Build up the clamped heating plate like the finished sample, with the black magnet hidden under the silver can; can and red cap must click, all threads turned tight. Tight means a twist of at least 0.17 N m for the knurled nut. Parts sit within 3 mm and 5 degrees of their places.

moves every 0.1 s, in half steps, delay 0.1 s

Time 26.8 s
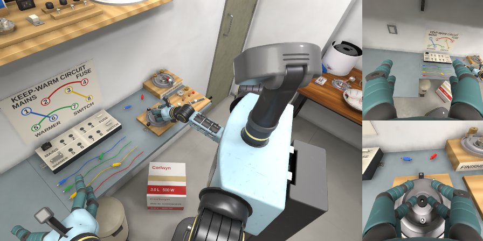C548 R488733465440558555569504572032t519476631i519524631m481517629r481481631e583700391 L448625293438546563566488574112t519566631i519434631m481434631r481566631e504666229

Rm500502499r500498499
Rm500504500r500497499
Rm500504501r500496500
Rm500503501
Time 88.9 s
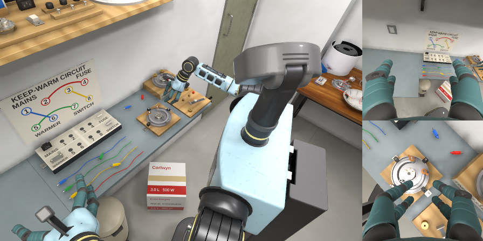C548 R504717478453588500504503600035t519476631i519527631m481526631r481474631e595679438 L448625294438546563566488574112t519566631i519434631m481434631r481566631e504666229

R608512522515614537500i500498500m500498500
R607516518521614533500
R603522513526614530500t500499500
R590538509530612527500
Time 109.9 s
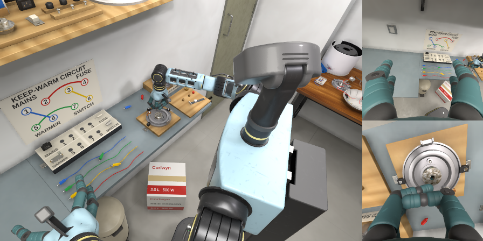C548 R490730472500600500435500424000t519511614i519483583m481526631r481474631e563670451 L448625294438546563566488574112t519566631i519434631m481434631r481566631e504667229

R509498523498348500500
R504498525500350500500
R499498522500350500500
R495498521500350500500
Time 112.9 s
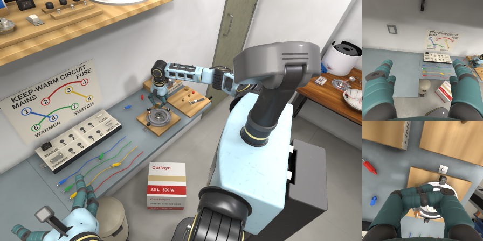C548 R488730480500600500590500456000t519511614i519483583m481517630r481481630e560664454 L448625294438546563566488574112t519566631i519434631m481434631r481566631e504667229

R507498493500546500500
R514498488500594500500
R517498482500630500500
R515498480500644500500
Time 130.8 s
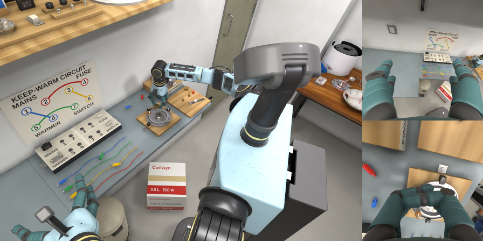C548 R488731480501600500588499452000t519511614i519483583m481518630r481481630e559664454 L448625294438546563566488574112t519566631i519434631m481434631r481566631e504667229

R512500488502592500500
R515498482500630500500
R513498480500644500500
R509498477500648500500
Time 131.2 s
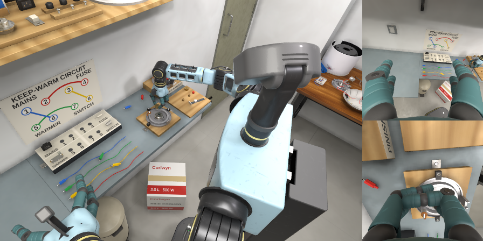C548 R490731478500600500556500417000t519511614i519483583m481518630r481481630e562665454 L448625294438546563566488574112t519566631i519434631m481434631r481566631e504667229

R505500477500650500500
R499500476500652500500
R496500475500652500500
R491500477500652500500
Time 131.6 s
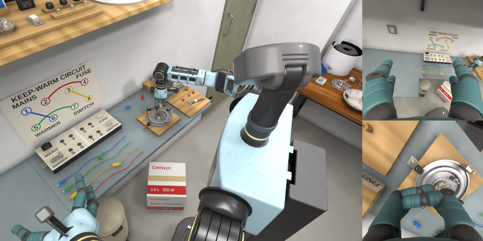C548 R490731474500600500476500403000t519511614i519483583m481518630r481482630e563669452 L448625293438546563566488574112t519566631i519434631m481434631r481566631e504666229

R487498480500652500500
R484498484500652500500
R481498489500652500500
R479500493500652500500
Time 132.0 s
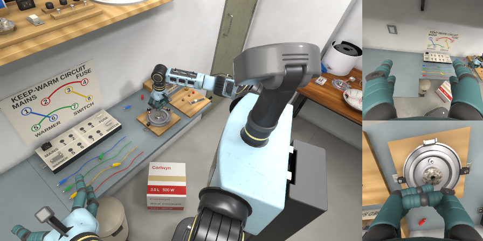C548 R488731471500600500412500453000t519511614i519483583m481518630r481482630e561673449 L448625294438546563566488574112t519566631i519434631m481434631r481566631e504667229

R478500497500650500500
R479498503502650500500
R481498507502650500500
R482500512502652500500
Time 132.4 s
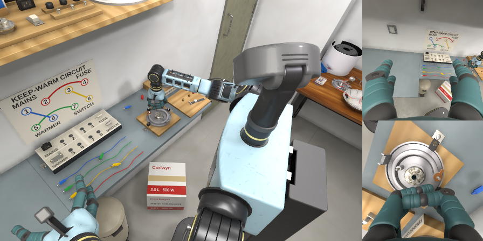C548 R484731471500600500406500533000t519511614i519483583m481518630r481482630e556676445 L448625293438546563566488574112t519566631i519434631m481434631r481566631e504667229

R486500516502652500500
R489500519502652500500
R493498521502650500500
R499498522500650500500e476506482
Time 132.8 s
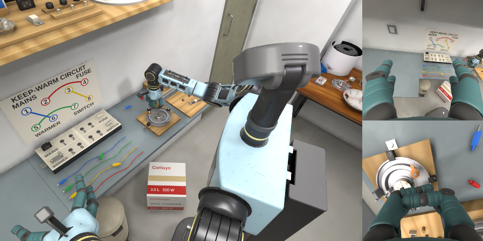C548 R481731474500600500462500592000t519511614i519483583m481518630r481482630e550678441 L448625293438546563566488574112t519566631i519434631m481434631r481566631e504667229

R503498523500650500500e480504485
R507498521502652500500
R513498520502652500500
R516498516502650500500
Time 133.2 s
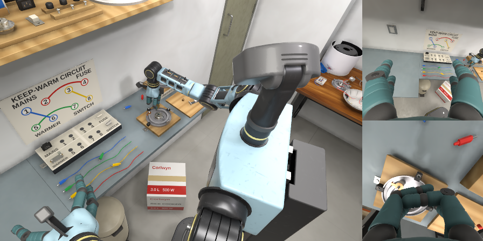C548 R482731478500600499543500590000t519511614i519483583m481518630r481482630e547680438 L448625294438546563566488574112t519566631i519434631m481434631r481566631e504667229

R520498513502650500500
R523500509500650498500
R524500503500644498500
R518498501500606498500
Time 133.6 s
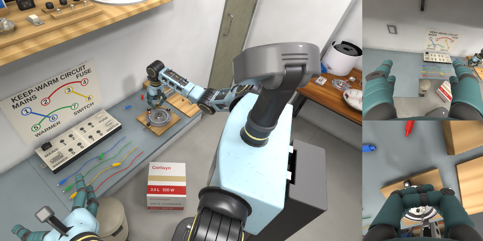C548 R484731480500600500596500529000t519511614i519483583m481518630r481482630e546683434 L448625294438546563566488574112t519566631i519434631m481434631r481566631e504667229

hold
hold
hold
hold
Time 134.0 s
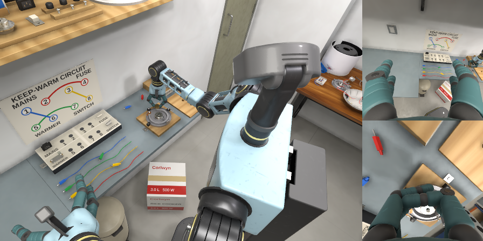C548 R486731480500600500600500494000t519511614i519483583m481518630r481482630e546684433 L448625294438546563566488574112t519566631i519434631m481434631r481566631e504667229

hold
Rm500504500r500496500
Rm500503499r500497499
Rm500503499
Rm500504500r500496500
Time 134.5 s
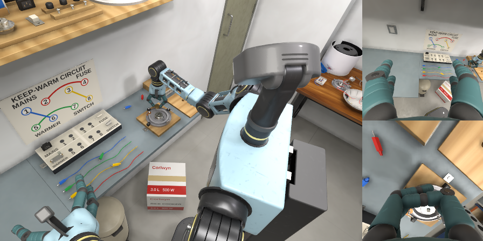C548 R486731480500600500600500494000t519511614i519483583m481521629r481479629e545684433 L448625293438546563566488574112t519566631i519434631m481434631r481566631e504667229

Rm500505501r500495501
R504500501
Rm500503501
Rr500499501
Rr500499501
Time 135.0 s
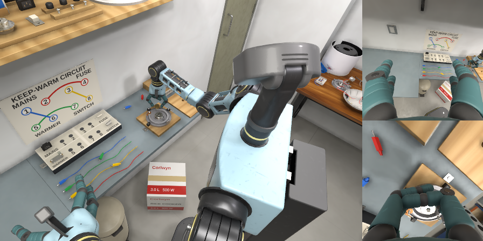C548 R486731480500600500600500494000t519511614i519483583m481525631r481475630e546684433 L448625293438546563566488574112t519566631i519434631m481434631r481566631e504667229

hold
hold
R494498499500454500500t500514489i500496501
R486498498500408502500t500514490
R480498495500372502500t500513490e506478527
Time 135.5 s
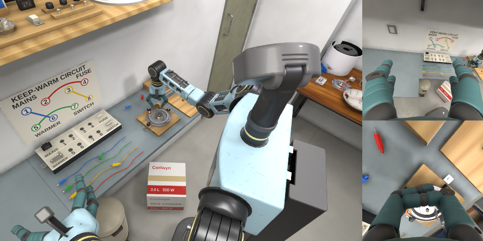C548 R485731480501600500599499513000t519512614i519483584m481525631r481474631e546683434 L448625293438546563566488574112t519566631i519434631m481434631r481566631e504667229

R481500489500356502500i500496501e508478529
R484500486500352500500
R488500482500350500500
R491498478500350500500
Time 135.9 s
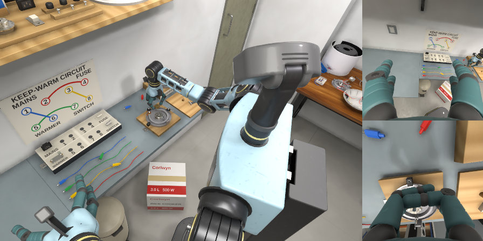C548 R482731478501600501560499580000t519512614i519483584m481525631r481474631e547680438 L448625294438546563566488574112t519566631i519434631m481434631r481566631e504667229

R495498477498350502500
R499498476498350502500
R503498476498350500500
R509500477498350500500
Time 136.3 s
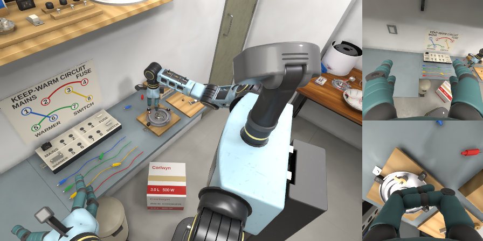C548 R481730474500600501481499598000t519512614i519483584m481525631r481474631e550678441 L448625293438546563566488574112t519566631i519434631m481434631r481566631e504667229

R515500480498350500500
R519500483498348500500
R522498485498348500500
R524498489498350500500
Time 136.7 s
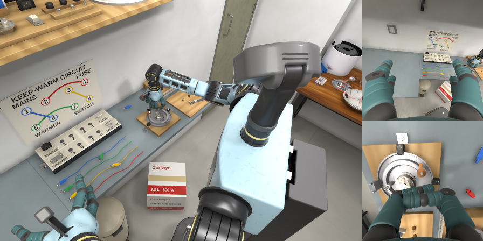C548 R483731471500600501414500551000t519512614i519483584m481525631r481474631e555676444 L448625293438546563566488574112t519566631i519434631m481434631r481566631e504667229

R527500494498350500500
R526500500498350500500
R526498504498350500500
R525498510500350500500
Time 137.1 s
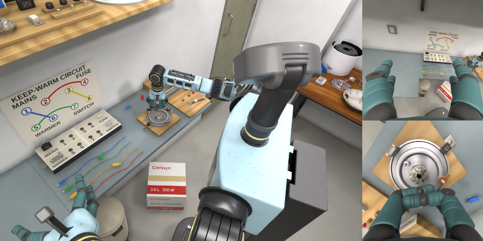C548 R487731471500600500404500471000t519512614i519483584m481525631r481474631e560673448 L448625294438546563566488574112t519566631i519434631m481434631r481566631e504667229

R522498513500348500500
R520498517500348500500
R513498520498348500500
R509498522498350500500
